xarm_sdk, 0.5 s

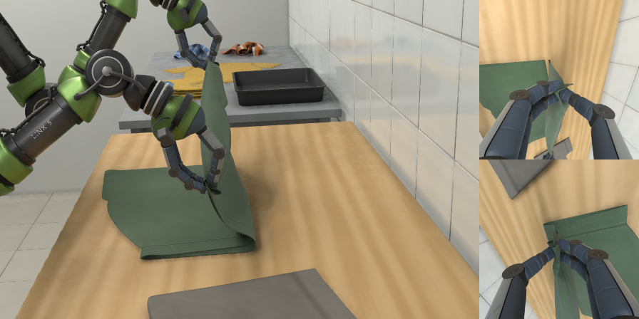R 584 -127 126, 33 1 -94, -94 14 -33, 1, tips 0 -12 145, 12 6 146, -12 6 146. L 591 306 256, 33 1 -94, 94 -9 33, 0, tips 0 8 143, 12 -5 145, -12 -6 146. Base. Camera 625 -1162 500, 2 95 -31, 100 -3 -5
right.set_servo_cartesian([584.5, -127.0, 126.4, -161.0, 3.0, -97.2])
right.set_gripper_position(6)
right.move_thumb(0.0, -12.3, 145.0)
right.move_index(11.5, 5.9, 146.5)
right.move_middle(-11.5, 5.5, 146.1)
left.set_servo_cartesian([590.6, 306.2, 255.7, 160.9, -2.1, 85.1])
left.set_gripper_position(0)
left.move_thumb(0.0, 8.1, 142.7)
left.move_index(11.5, -4.8, 145.2)
left.move_middle(-11.5, -6.0, 146.5)
base.move(0.0, 0.0, 0.0)

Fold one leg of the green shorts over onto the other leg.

right.set_servo_cartesian([586.0, -127.1, 125.5, -161.0, 3.0, -97.3])
right.set_gripper_position(0)
right.move_thumb(0.0, 13.7, 130.6)
right.move_index(11.5, -14.6, 135.9)
right.move_middle(-11.5, -14.3, 136.0)
left.set_servo_cartesian([592.4, 306.4, 255.0, 160.9, -2.1, 85.1])
left.move_thumb(0.0, -11.7, 131.8)
left.move_index(11.5, 12.5, 136.6)
left.move_middle(-11.5, 13.9, 136.1)
